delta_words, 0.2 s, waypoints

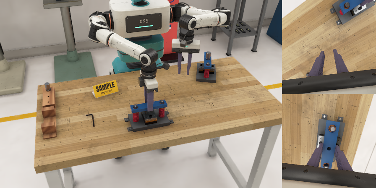R 23 876 1094, 0 100 -1, 25 -1 -97, 40. L 201 790 1252, 0 100 0, -99 0 14, 31. Base. Camera 976, -1 59 80, 100 1 0

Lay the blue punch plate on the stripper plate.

R right 1 down 10 away 1 tipaway 0 close 6 L right 0 B500500500
